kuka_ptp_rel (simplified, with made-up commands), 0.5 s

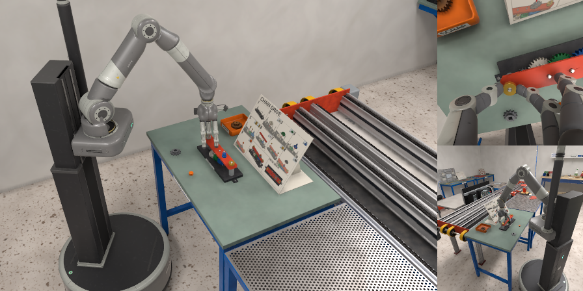R joints -39 36 -11 111 1 40 87, 496 258 96, -1 0 -100, 24 -97 0, 23, tips 0 -25 176, 30 95 176, 0 21 178, -30 94 176. Torso joints 798. Base. Camera 704 -1501 1352, -7 80 -60, 100 9 0

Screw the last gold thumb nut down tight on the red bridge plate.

PTP_REL {A1 -13.09, A2 2.52, A3 -15.81, A4 0.54, A5 15.46, A6 2.46, A7 46.57}
GRIP(7.5)
SET_thumb({thumb_x 0.0, thumb_y -4.6, thumb_z 2.5})
SET_middle({middle_x 0.0, middle_y 5.6, middle_z 3.2})
